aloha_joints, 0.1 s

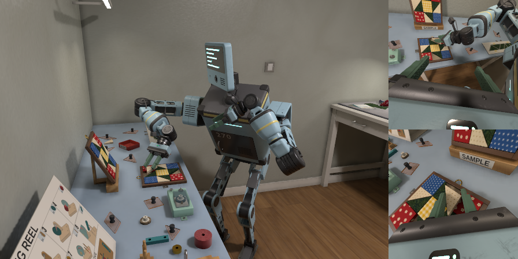R joints -43 126 67 129 -152 68 94, 585 -227 42, 82 1 -57, 1 -100 -1, 37. L joints 107 27 -33 136 -97 85 29, 391 18 249, 27 -80 -54, -94 -34 3, 110. Torso joints 255. Base. Camera 1530 599 637, -81 -49 -31, -52 85 0
[1.874, 0.475, -0.579, 2.377, -1.688, 1.489, 0.512, 1.00, -0.744, 2.192, 1.168, 2.257, -2.654, 1.184, 1.637, 0.33, 0.255, 0.000, 0.000, 0.000]

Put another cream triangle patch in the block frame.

[1.875, 0.475, -0.579, 2.378, -1.688, 1.489, 0.513, 1.00, -0.742, 2.207, 1.171, 2.208, -2.629, 1.154, 1.627, 0.28, 0.255, 0.000, 0.000, 0.000]
